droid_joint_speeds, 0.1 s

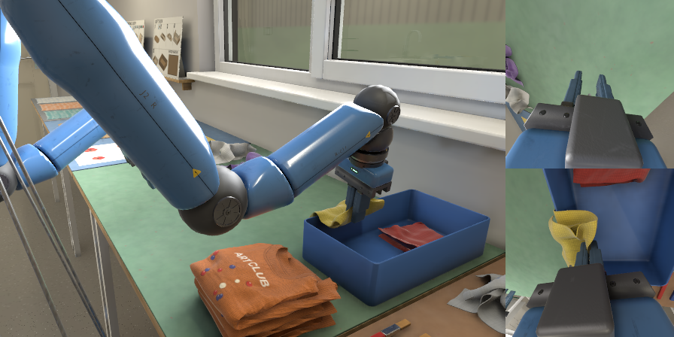R joints 2 26 90 13 -109 3, 597 -188 876, 11 21 -97, 2 -98 -21, 6. L joints 18 -19 136 6 -98 -106, 362 281 847, 34 0 -94, -94 0 -34, 30. Torso joints 638. Base. Camera 41 -688 1209, 51 80 -32, 84 -54 0

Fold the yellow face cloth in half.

[0.05, 0.01, -0.18, 0.00, 0.07, -0.07, 0.96, 0.00, 0.00, 0.00, 0.00, 0.00, 0.00, 0.68, 0.000, 0.000, 0.000, 0.00]
